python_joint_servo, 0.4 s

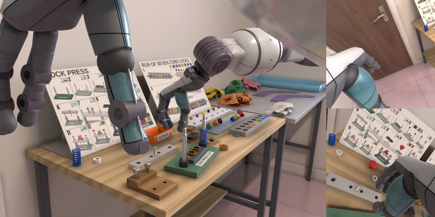R joints 137 50 -98 113 59 -81 82, 785 -189 109, 0 -1 -100, 96 -27 0, 32, tips 21 32 153, 34 84 154, 9 85 154. L joints 132 85 -62 123 86 -88 37, 598 428 304, 0 0 -100, -100 0 0, 119, tips 22 14 152, 30 -130 154, 6 -130 154. Torso joints 266. Base. Camera 396 625 387, 45 -86 -24, -88 -47 2
right.servo_j([2.385, 0.867, -1.703, 1.973, 1.032, -1.422, 1.437])
right.gripper.move(0.032)
right.move_thumb(0.021, 0.032, 0.153)
right.move_index(0.034, 0.084, 0.154)
right.move_middle(0.009, 0.085, 0.154)
left.servo_j([2.305, 1.484, -1.090, 2.139, 1.495, -1.539, 0.645])
left.gripper.move(0.119)
left.move_thumb(0.022, 0.014, 0.152)
left.move_index(0.030, -0.130, 0.154)
left.move_middle(0.006, -0.130, 0.154)
torso.move(0.266)
base.move(0.000, 0.000, 0.000)

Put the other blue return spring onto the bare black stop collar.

right.servo_j([2.359, 0.653, -1.698, 1.745, 1.030, -1.417, 1.464])
left.servo_j([2.302, 1.486, -1.091, 2.139, 1.494, -1.534, 0.644])
torso.move(0.268)
